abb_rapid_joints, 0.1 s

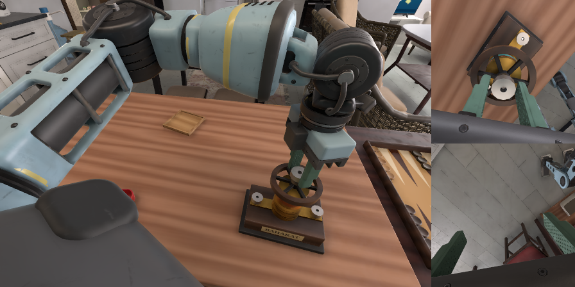R joints 137 35 55 132 63 98 7, 14 -527 1052, 0 0 -100, 0 100 0, 110. L joints 135 27 -96 101 -77 88 31, 490 93 981, 1 -1 -100, -66 -75 0, 37. Torso joints 379. Base. Head 40 42. Camera 189 53 1287, 57 47 -67, 64 -77 0
T_ROB_R: MoveAbsJ [137.0,34.7,55.0,131.6,62.7,97.6,7.2], vmax, fine, tool0;
T_ROB_R: g_MoveTo 110.0;
T_ROB_L: MoveAbsJ [134.5,27.4,-95.9,100.7,-76.6,88.2,30.8], vmax, fine, tool0;
T_ROB_L: g_MoveTo 36.7;
Set_torso [378.7];
Set_base [0.0,0.0,0.0];
Set_head [39.7,42.0];

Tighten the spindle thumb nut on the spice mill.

T_ROB_L: MoveAbsJ [136.0,27.1,-97.8,100.7,-75.7,87.0,58.0], vmax, fine, tool0;
Set_head [39.6,42.0];
